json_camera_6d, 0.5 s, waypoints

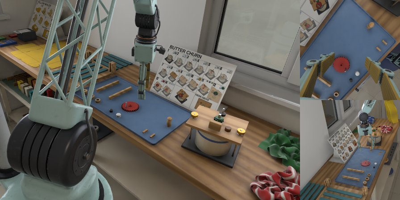R -30 -51 1161, -6 85 52, -15 51 -85, 107. Base. Camera 716, 7 -85 -53
{"arm": {"position": [-0.030, -0.051, 1.161], "rotation": [0.987, 0.128, -0.101, -0.153, 0.508, -0.848], "gripper": 0.107}, "base": [0.000, 0.000, 0.000]}

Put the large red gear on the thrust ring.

{"arm": {"position": [-0.096, -0.038, 1.222], "rotation": [0.990, -0.005, 0.139, 0.120, 0.531, -0.839], "gripper": 0.107}, "base": [0.000, 0.000, 0.000]}
